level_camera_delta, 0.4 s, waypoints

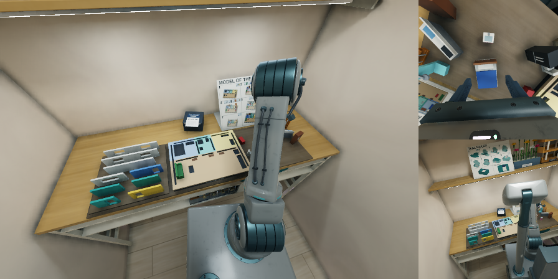R 323 572 562, 0 100 -1, -64 -1 -76, 78. Base. Camera 645, 0 76 65, 100 0 0

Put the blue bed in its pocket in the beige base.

R504504502500501499500 B500500500
